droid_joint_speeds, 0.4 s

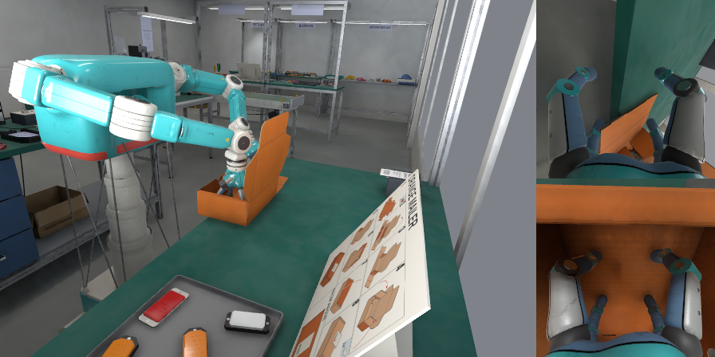R joints 82 17 -87 63 88 -73 -75, 511 -32 15, 0 0 -100, -73 68 0, 86, tips 0 -49 123, 50 0 123, 0 50 123, -50 0 123. L joints 41 78 -72 122 16 -44 -41, 457 333 13, 67 -13 -73, 51 79 33, 100, tips 0 57 123, 57 0 123, 0 -57 123, -57 0 124. Torso joints 414. Base. Camera 933 -836 475, -34 86 -37, 92 39 5

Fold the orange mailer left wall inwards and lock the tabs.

[0.00, 0.00, 0.00, 0.00, 0.00, 0.00, 0.00, 0.33, 0.000, 0.000, 0.000, 0.000, 0.000, 0.000, 0.000, 0.000, 0.000, 0.000, 0.000, 0.000, 0.15, 0.20, 0.05, 0.14, 0.35, 0.14, -0.05, 0.20, 0.000, 0.000, 0.000, 0.000, 0.000, 0.000, 0.000, 0.000, 0.000, 0.000, 0.000, 0.000, 0.000, 0.000, 0.000, 0.000]
